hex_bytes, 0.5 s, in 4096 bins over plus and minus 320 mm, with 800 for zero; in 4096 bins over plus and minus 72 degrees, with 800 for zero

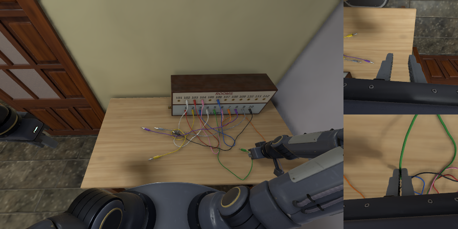R 408 684 271, -4 97 26, -99 0 -15, 3. L -384 390 190, 0 99 11, -100 -1 4, 28. Base. Head 0 52. Camera 773, 0 79 61, 100 0 0

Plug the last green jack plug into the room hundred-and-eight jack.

8677E7851800800800FF17FF802801800800800BEE800800800800800
